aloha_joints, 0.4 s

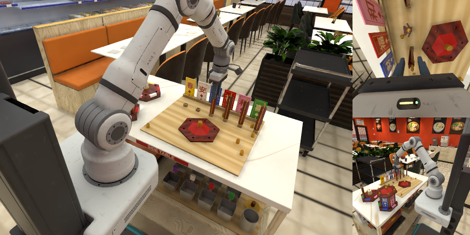R joints 12 39 90 0 50 81, 639 -128 1035, 0 0 -100, -100 6 0, 34. Torso joints 606. Base. Camera -255 -366 1528, 73 36 -58, 48 -88 6
[0.218, 0.681, 1.576, 0.000, 0.880, 1.414, 0.31, 0.606, 0.000, 0.000, 0.000]

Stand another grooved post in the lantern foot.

[0.218, 0.703, 1.583, 0.000, 0.849, 1.414, 0.31, 0.606, 0.000, 0.000, 0.000]
